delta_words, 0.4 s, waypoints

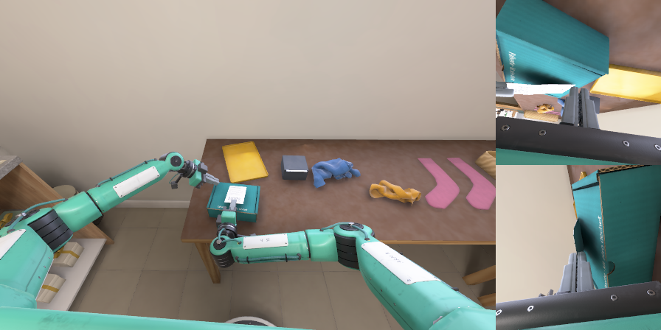R -56 641 430, 9 20 98, -2 98 -20, 0. L -139 631 535, 68 72 16, -23 0 97, 3. Base. Head 3 44. Camera 742, 0 70 71, 100 0 0

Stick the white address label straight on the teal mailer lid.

R left 4 down 15 near 2 tipaway 0 L right 67 down 10 near 6 open 4 B500500500
